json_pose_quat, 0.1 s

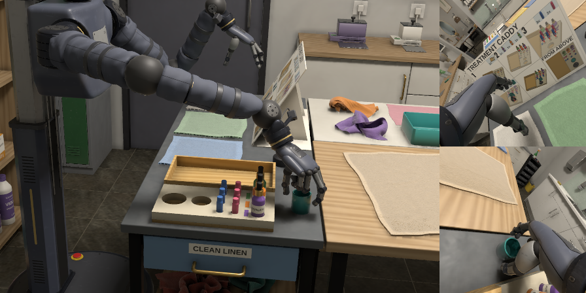R 740 -378 45, 2 0 -100, 88 -48 2, 69, tips 15 5 124, 24 89 126, 6 89 125, -10 40 66, -21 39 60. L 531 302 200, 0 0 -100, -100 0 0, 96, tips 15 12 123, 21 -106 124, 4 -106 125, -12 -107 122, -28 -104 102. Base. Camera 656 -1675 689, -9 92 -38, 99 11 4
{"right": {"position": [0.740, -0.378, 0.045], "rotation": [0.006, 0.859, 0.511, 0.005], "gripper": 0.069, "thumb": [0.015, 0.005, 0.124], "index": [0.024, 0.089, 0.126], "middle": [0.006, 0.089, 0.125], "ring": [-0.010, 0.040, 0.066], "little": [-0.021, 0.039, 0.060]}, "left": {"position": [0.531, 0.302, 0.200], "rotation": [0.000, 0.707, -0.707, 0.000], "gripper": 0.096, "thumb": [0.015, 0.012, 0.123], "index": [0.021, -0.106, 0.124], "middle": [0.004, -0.106, 0.125], "ring": [-0.012, -0.107, 0.122], "little": [-0.028, -0.104, 0.102]}, "base": [0.000, 0.000, 0.000]}

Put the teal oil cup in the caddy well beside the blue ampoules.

{"right": {"gripper": 0.058, "thumb": [0.015, 0.011, 0.124], "index": [0.024, 0.085, 0.126], "middle": [0.006, 0.085, 0.125], "ring": [-0.010, 0.040, 0.065]}}
